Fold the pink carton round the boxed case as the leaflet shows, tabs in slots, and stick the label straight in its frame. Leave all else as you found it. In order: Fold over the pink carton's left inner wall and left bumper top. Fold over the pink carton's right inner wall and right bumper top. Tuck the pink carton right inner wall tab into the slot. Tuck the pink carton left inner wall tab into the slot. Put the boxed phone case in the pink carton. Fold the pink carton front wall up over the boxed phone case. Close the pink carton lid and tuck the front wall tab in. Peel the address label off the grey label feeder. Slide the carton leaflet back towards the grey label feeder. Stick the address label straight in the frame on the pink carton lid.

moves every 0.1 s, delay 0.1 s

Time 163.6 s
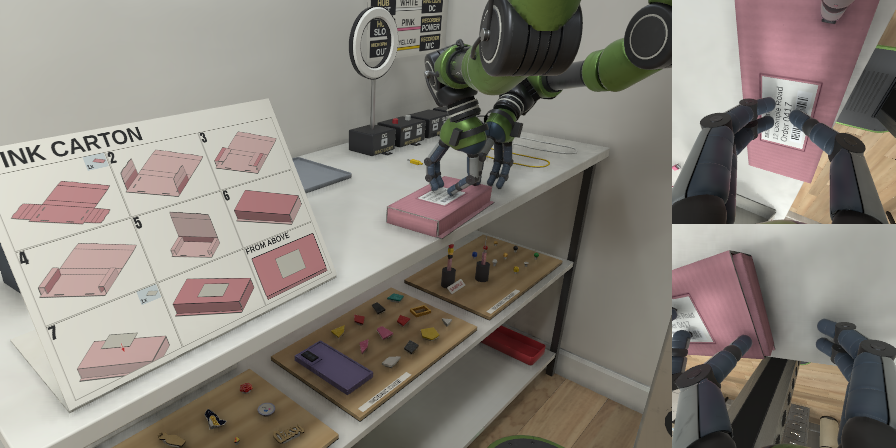C524 R581599534480596479565529570072t500455645i512544647m488544647e634520484 L556594513481597515577524441016t500515644i512482646m488482646e560514433

L499496512t500509503
L494498510
L492502507
L491507503
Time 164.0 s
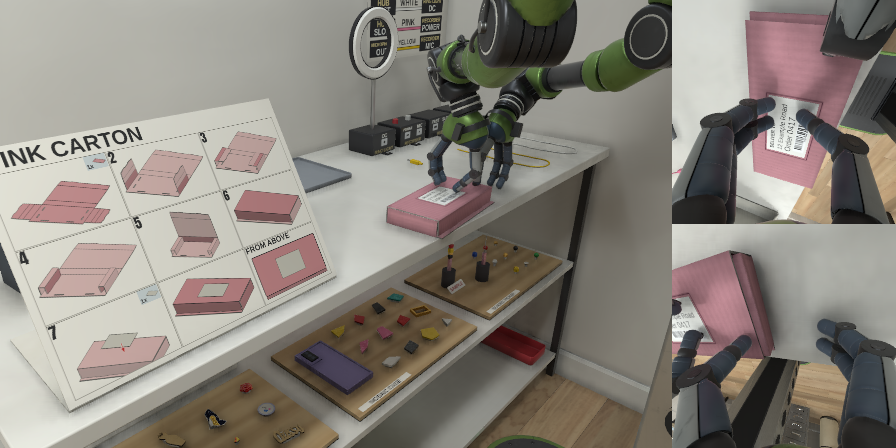C524 R581599534480596479565529570072t500455645i512544647m488544647e634520484 L556593517481597515577524441024t500524647i512482646m488482646e560513437

L488508495t500499500
L484508487t500498500
L479508479t500497500
Rt500511500 L476508474t500495500
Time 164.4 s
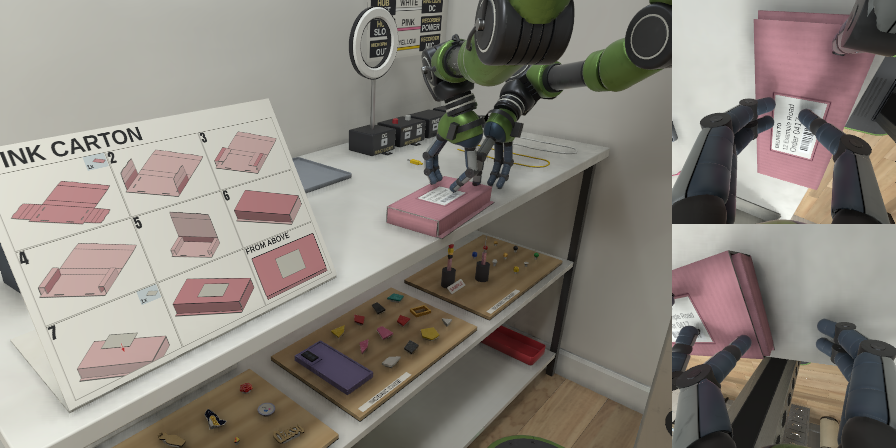C524 R581599534480596479565529570073t500454645i512544647m488544647e634520484 L554593517482597515577523441026t500525647i512482646m488482646e559513436

Rt500512500 L474508472t500494499
L474507474t500493499
Rt500512500 L477504480t500493499
Rt500512500 L480500489t500492499
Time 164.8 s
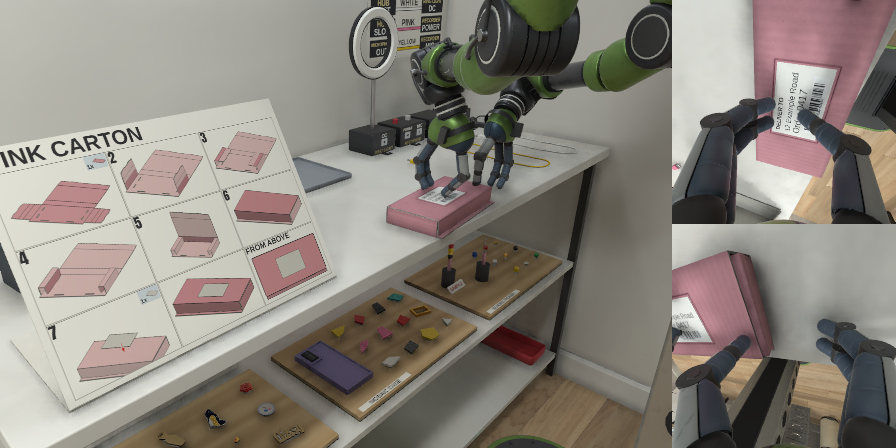C524 R581599534480596480565529570073t500454645i512544647m488544647e634520484 L547593508483597515577523441023t500522646i512482646m488482646e558516427

Rt500512500 L485498498t500496500
L488498504
L492502507t500502500
L496506508t500503500
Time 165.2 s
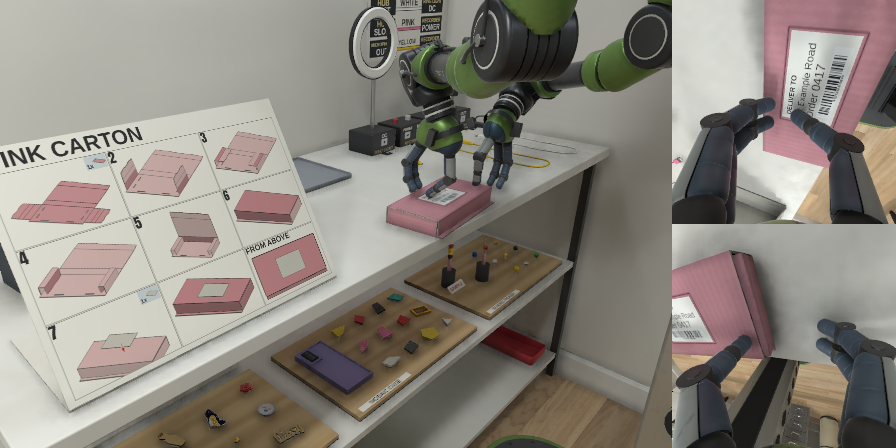C524 R581599534480596479565529570072t500455645i512544647m488544647e634520484 L542593507481597515577524441017t500516645i512482646m488482646e557516428

L503506512
L509505517t500503501
Rt500511501 L515504521
L519504524t500506502
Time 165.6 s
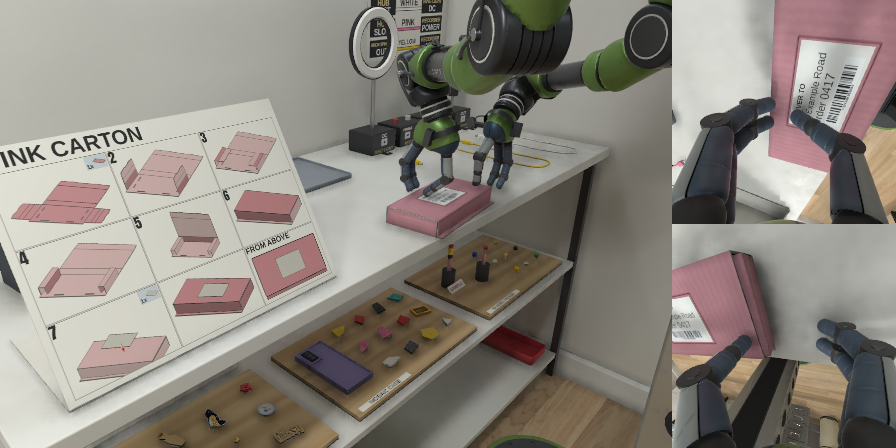C524 R581599534480596479565528570071t500455645i512544647m488544647e634520484 L543594511481597515577524441016t500515644i512482646m488482646e556514433

L521503525
L520502525t500508503
L515499520t500509503
Rt500511500 L509496514t500509503
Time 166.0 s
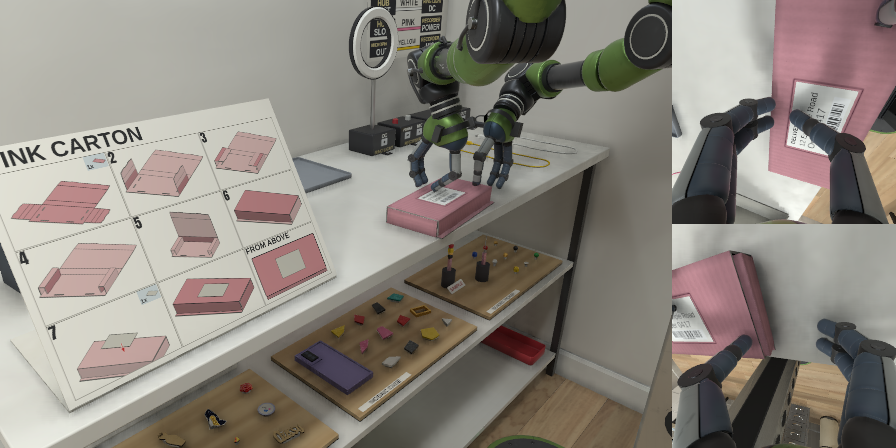C524 R581599534480596479565529570072t500455646i512544647m488544647e634520484 L549594519481597515577524441016t500515644i512482646m488482646e557511441

Lt500509503
L502498503
hold
hold
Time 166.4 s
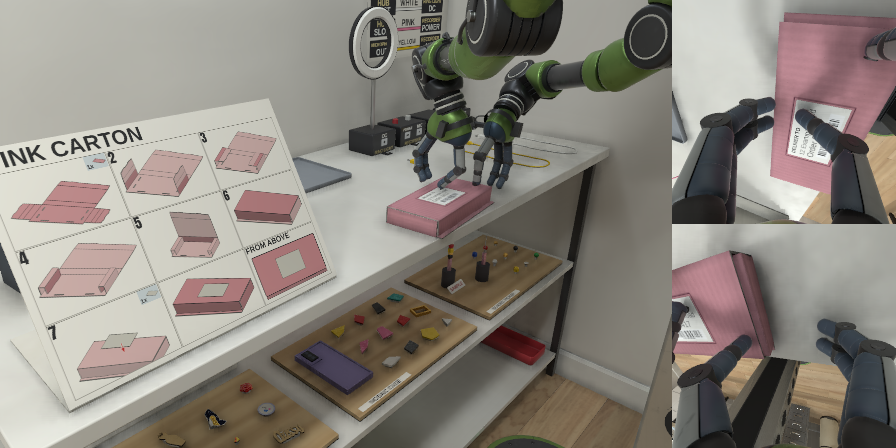C524 R581599534480596479565529570072t500455646i512544647m488544647e634520484 L550593522481597515577524441023t500522646i512482646m488482646e557510442

Lt500502501
Lt500501500
R501503500t500511499 L500498500t500510500i500491500m500491500
R501499500 L500494500t500518499i500485500m500485500
R503490501 L499486495t500519498
R506478502 L497478486t500510498
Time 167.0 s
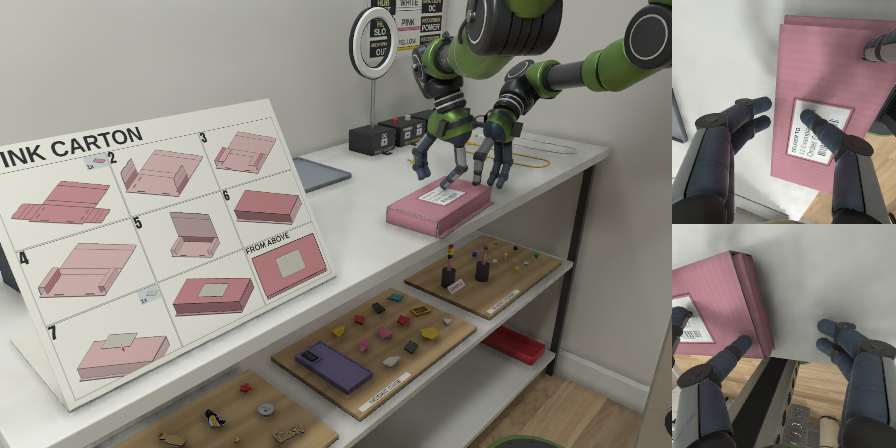C524 R581599534481596479565528570071t500456645i512544647m488544647e634520483 L550593522481597515577524441039t500531647i512475647m488475647e557510442

R512466504502500499500t500503500 L494472472t500498499
R519458506503500500500t500493501 L490468456502500501500t500494500
R523458507505500503500t500491501 L486467444505500501500i500499500
R522463506509500506500t500492500 L484467438509500502500
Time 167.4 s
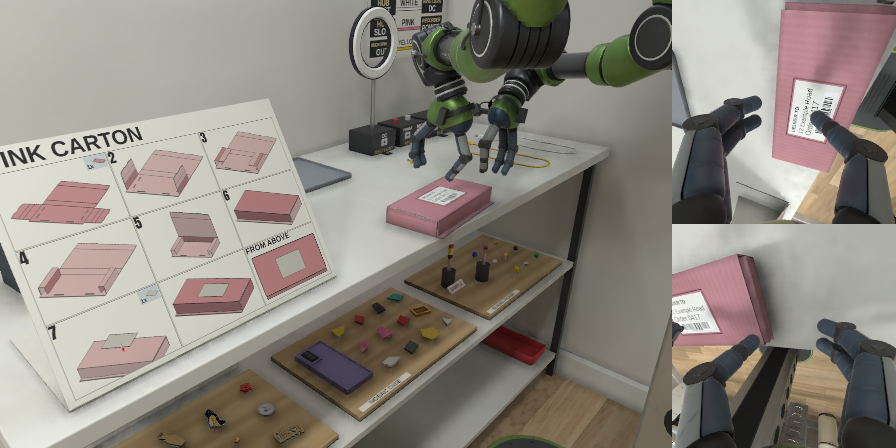C524 R585588537481597482566526571066t500461646i512544647m488544647e636520478 L548583513481597516577525441052t500536645i512468647m488467646e558516426

R518471505511500508500 L486470442511500502500t500498500
R513480503510500507500 L489475452510500503500
R508488502508500505500 L492482467508500502500
R505494501 L495490481
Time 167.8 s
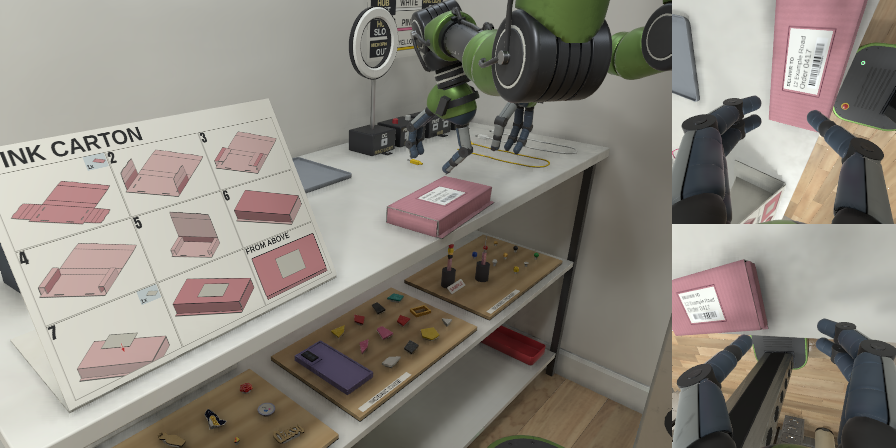C524 R591579538473596493564523573071t500455645i512544647m488544647e637519472 L544574496479594527576533444050t500534645i512467647m488467646e562520405

R502497501502500502500
L499499496
hold
hold
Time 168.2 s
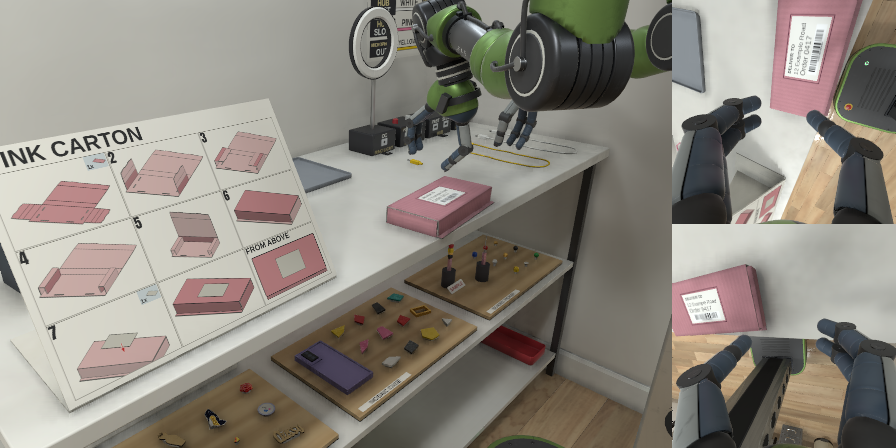C524 R591578539471596495563523574072t500455645i512544647m488544647e637519471 L543572493478593529576535445050t500534645i512467647m488467646e562520402

R501500499
hold
hold
hold
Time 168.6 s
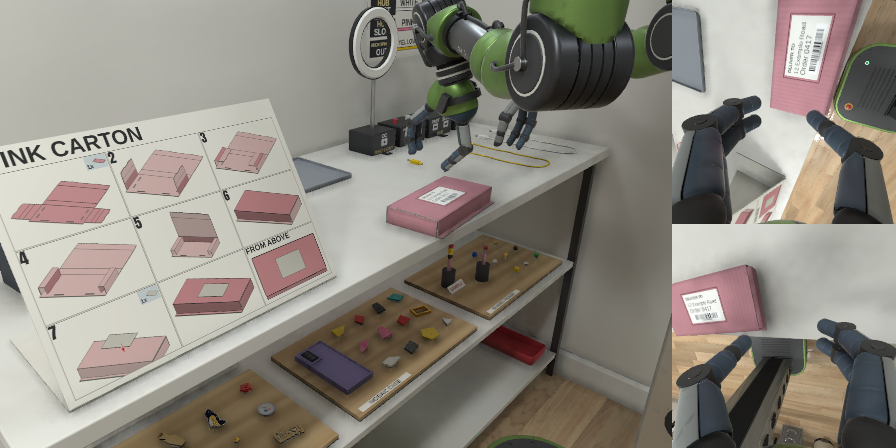C524 R592578539471596495563523574072t500455645i512544647m488544647e637519471 L543572492478593529576535445050t500534645i512467647m488467646e562520402

L501500499
hold
hold
hold
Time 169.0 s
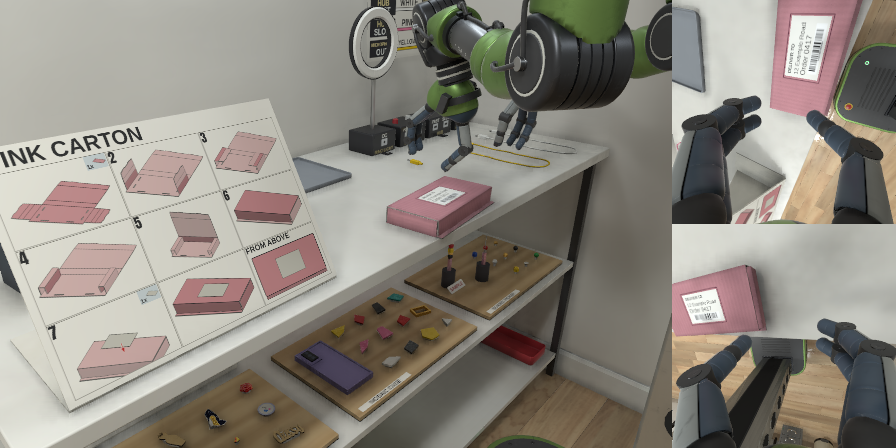C524 R592578539471596495563523574072t500455645i512544647m488544647e637519471 L543572492478593529576535445050t500534645i512467647m488467646e562520402

L501499499
hold
hold
hold
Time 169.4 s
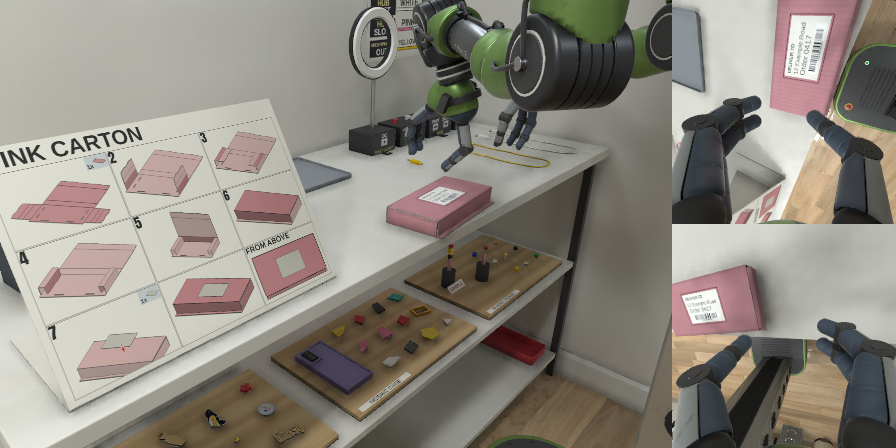C524 R592578539471596495563523574072t500455645i512544647m488544647e637519471 L543572492478593529576535445050t500534645i512467647m488467646e562520402

done
